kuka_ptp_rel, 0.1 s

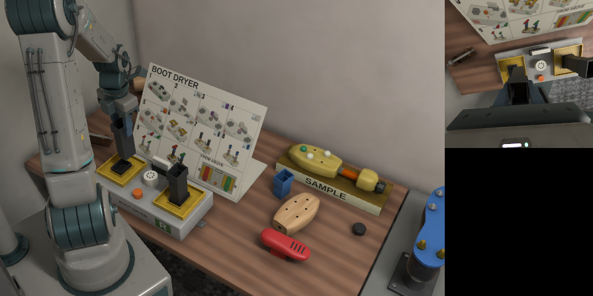R joints -66 20 -17 122 9 40 31, 314 317 229, 0 -1 -100, 21 -98 1, 36. Torso joints 603. Base. Camera -86 -606 1059, 46 57 -68, 78 -63 1

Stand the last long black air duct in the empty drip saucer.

PTP_REL {A1 0.13, A2 0.98, A3 1.05, A4 0.17, A5 0.23, A6 -1.34, A7 -1.30}
GRIP(30.0)
